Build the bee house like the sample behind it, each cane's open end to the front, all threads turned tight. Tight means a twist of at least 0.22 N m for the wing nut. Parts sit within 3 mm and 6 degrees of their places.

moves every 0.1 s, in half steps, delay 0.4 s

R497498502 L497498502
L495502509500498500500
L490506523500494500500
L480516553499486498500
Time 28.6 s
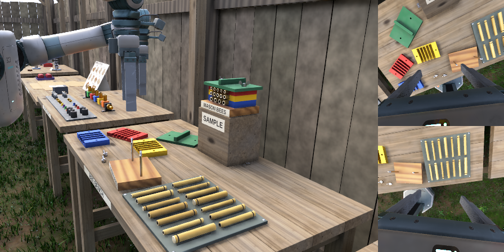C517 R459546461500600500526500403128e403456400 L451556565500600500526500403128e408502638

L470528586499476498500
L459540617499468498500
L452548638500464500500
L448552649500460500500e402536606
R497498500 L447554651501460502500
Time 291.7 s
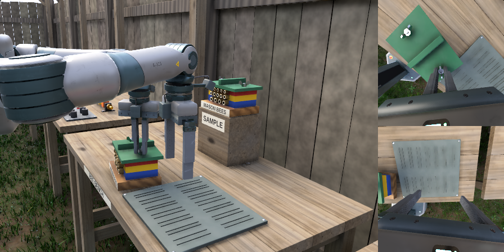C517 R492582443500600500536500407128e437521378 L458597507500600500593500463017e425529586

L496498501500642500500
L496498501500604500500
L496498501500552500537
L497498500500476500500
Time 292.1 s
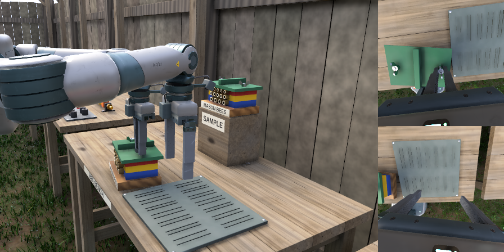C517 R492582443500600500536500407128e437521378 L458597507500600500535500407017e425528586

L498500501500414500500
L498500501500372500500
L498500501500356500500
L498500501500350500500
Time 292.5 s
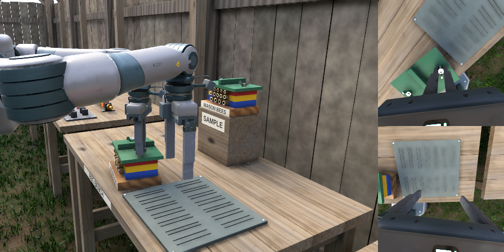C517 R492582443500600500536500407128e437521378 L458598507500600500484500401034e425528586

L498498501499348498500
L498498501499348498500
L497498502499348498500
L496500501500348500500
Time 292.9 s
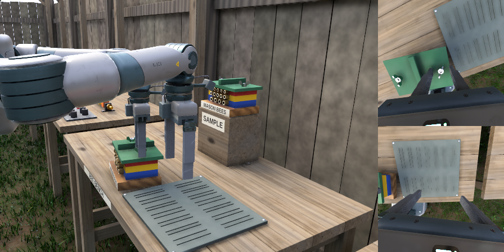C517 R492582443500600500536500407128e437521378 L458598507500600500548500412054e425529586

L496500501500348500500
L497500500500348500500e501512494
L498500501500348500500
L498500501499346498500
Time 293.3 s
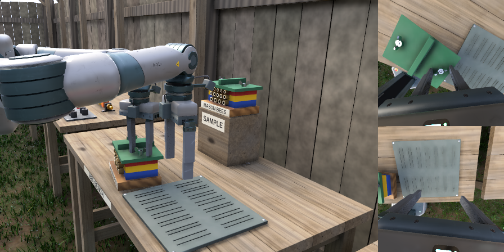C517 R492582443500600500536500407128e437521378 L458598507500600500597500477054e425529586

L497498502500346500500
L497498502500364500500
L496498501500408500500
hold
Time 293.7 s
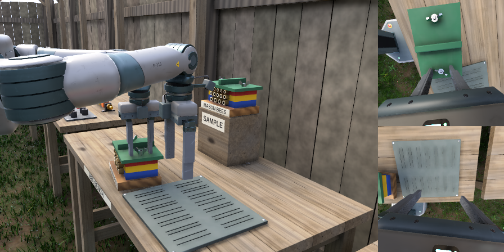C517 R492582443500600500536500407128e437521378 L458598507500600500582500557054e425530586

hold
hold
hold
L498498501500500500460
